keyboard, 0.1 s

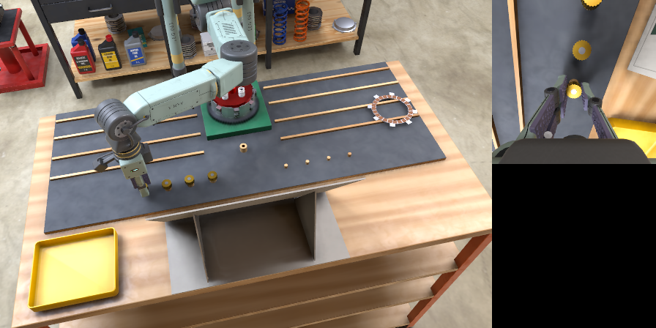R -292 882 617, 0 100 0, 37 0 -93, 22. Base. Camera 926, -2 79 61, 100 3 0

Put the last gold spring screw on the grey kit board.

> z15
